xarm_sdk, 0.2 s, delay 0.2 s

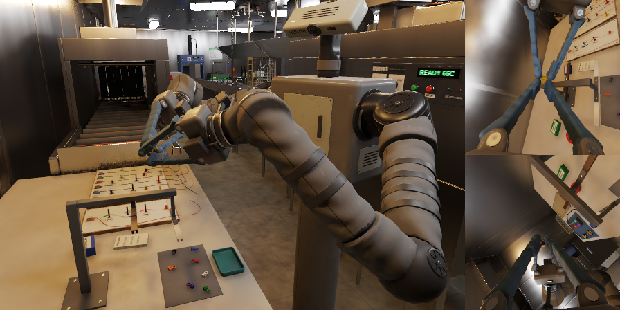R 555 -5 331, 65 67 -35, -52 6 -85, 8. L 570 24 325, 47 -81 -36, -52 7 -85, 9. Camera 771 606 501, -54 -79 -29, -82 57 -1
right.set_servo_cartesian([554.7, -5.2, 331.4, -112.6, 22.9, -53.5])
right.set_gripper_position(58)
left.set_servo_cartesian([569.8, 23.8, 324.6, -112.8, -23.0, -140.4])
left.set_gripper_position(62)

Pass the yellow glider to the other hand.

right.set_servo_cartesian([554.6, -5.3, 331.8, -112.5, 22.9, -53.5])
right.set_gripper_position(41)
left.set_servo_cartesian([568.6, 23.9, 324.5, -112.9, -23.0, -140.3])
left.set_gripper_position(90)
